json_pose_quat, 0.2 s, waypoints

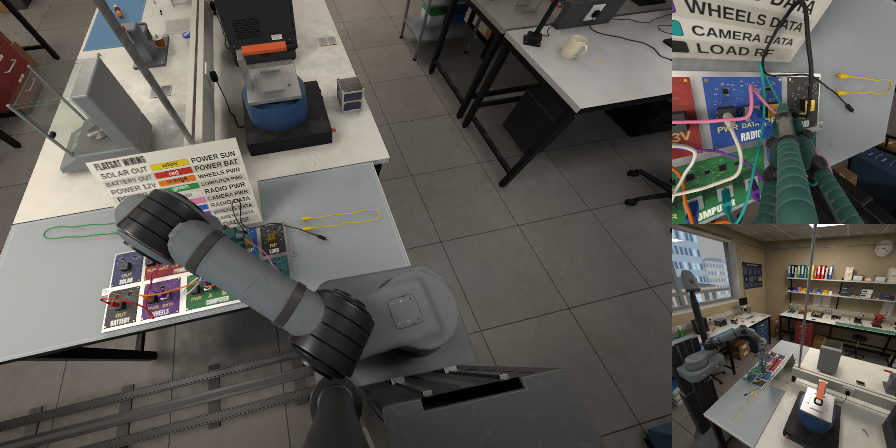R 403 390 944, 27 -38 -88, 69 -57 45, 15. Base. Camera 3 157 1708, 46 -8 -89, -17 -98 0
{"arm": {"position": [0.403, 0.390, 0.944], "rotation": [0.236, 0.885, 0.400, 0.046], "gripper": 0.015}, "base": [0.000, 0.000, 0.000]}

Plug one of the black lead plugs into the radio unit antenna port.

{"arm": {"position": [0.403, 0.391, 0.944], "rotation": [0.230, 0.886, 0.399, 0.050], "gripper": 0.010}}
